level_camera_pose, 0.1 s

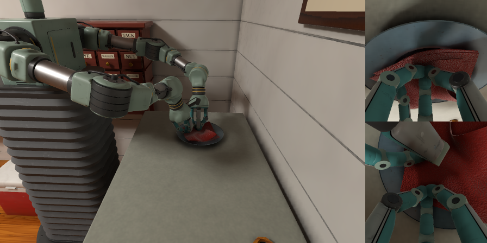R 21 468 805, 28 91 30, -7 34 -94, 0, tips 0 -5 147, 6 3 149, -4 3 149. L 77 474 837, 1 94 -34, 91 13 40, 0, tips 0 3 146, 5 -5 146, -5 -5 146. Camera 500, 0 47 88, 100 -1 0
R505617451528591530493534406000t500500500i500500500m500500500 L519619459501594466591513540000t500500500i500500500m500500500

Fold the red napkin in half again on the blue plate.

R505618451528591530493533406049t500529479i462479463m537478464 L519619459501594466591513540039t500473481i470520473m531520472
